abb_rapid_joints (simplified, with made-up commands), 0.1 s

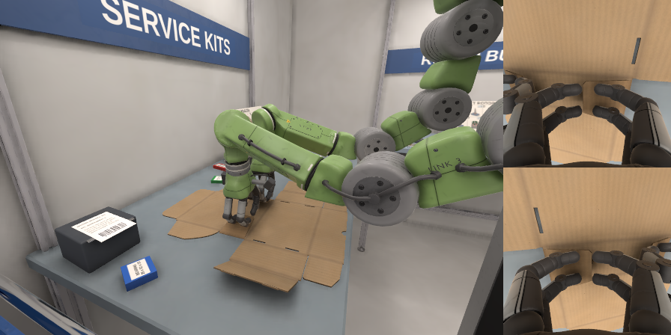R joints -12 2 39 68 140 136 53, 519 -59 883, 1 20 -98, -1 98 20, 16, tips 18 -17 133, 18 15 131, -18 15 130, -18 -16 133. L joints -12 1 44 64 143 133 57, 519 51 883, 1 -20 -98, -1 98 -20, 15, tips 18 17 133, 18 -15 131, -18 -15 131, -18 16 132. Torso joints 743. Base. Camera 266 547 1207, 40 -86 -31, -91 -42 -2
T_ROB_R: MoveAbsJ [-11.6,2.4,39.5,68.0,140.4,136.1,53.5], v10, fine, tool0;
T_ROB_R: g_MoveTo 16.1;
T_ROB_R: Set_thumb [18.0,-17.1,132.7];
T_ROB_R: Set_index [18.4,15.1,130.8];
T_ROB_R: Set_middle [-18.4,14.8,130.3];
T_ROB_R: Set_ring [-18.4,-16.4,132.5];
T_ROB_L: MoveAbsJ [-12.4,0.5,44.1,63.9,142.5,133.2,57.0], v10, fine, tool0;
T_ROB_L: g_MoveTo 15.5;
T_ROB_L: Set_thumb [18.3,16.6,132.7];
T_ROB_L: Set_index [18.4,-14.8,130.7];
T_ROB_L: Set_middle [-18.4,-14.7,131.0];
T_ROB_L: Set_ring [-18.4,16.3,132.3];
Set_torso [743.3];
Set_base [0.0,0.0,0.0];

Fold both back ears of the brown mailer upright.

T_ROB_R: MoveAbsJ [-9.5,1.4,48.1,65.4,132.9,147.1,44.4], v400, fine, tool0;
T_ROB_R: g_MoveTo 17.4;
T_ROB_R: Set_thumb [18.1,-18.7,133.8];
T_ROB_R: Set_index [18.4,14.6,130.5];
T_ROB_R: Set_middle [-18.4,14.6,130.5];
T_ROB_R: Set_ring [-18.4,-15.7,131.4];
T_ROB_L: MoveAbsJ [-10.3,-0.1,52.1,61.6,135.7,143.7,48.7], v400, fine, tool0;
T_ROB_L: g_MoveTo 16.3;
T_ROB_L: Set_thumb [18.3,17.8,133.8];
T_ROB_L: Set_middle [-18.4,-14.8,130.7];
T_ROB_L: Set_ring [-18.4,15.6,131.7];
Set_base [0.2,-0.1,0.0];
